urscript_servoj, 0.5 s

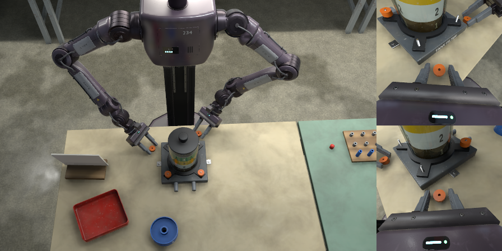R joints -5 63 -58 105 -3 1 -150, 325 -145 17, 42 64 -64, 83 -55 -1, 44. L joints 33 53 -125 110 41 -17 -141, 251 82 18, 51 -57 -65, -74 -67 0, 44. Torso joints 810. Base. Camera 1251 -11 1643, -54 2 -84, 4 100 0
servoj([-0.0791, 1.0918, -1.0064, 1.8392, -0.0471, 0.0257, -2.6232]) # right
rq_move(153) # right
servoj([0.5837, 0.9326, -2.1785, 1.9212, 0.7187, -0.3034, -2.4679]) # left
rq_move(153) # left
set_torso([0.810])
set_base([0.000, 0.000, 0.0000])

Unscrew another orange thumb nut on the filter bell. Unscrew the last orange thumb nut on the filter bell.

servoj([-0.0169, 1.2094, -0.9447, 1.9645, -0.1520, 0.0076, -2.5173]) # right
servoj([0.7569, 1.1665, -2.1507, 2.0889, 0.4281, -0.1817, -2.4904]) # left
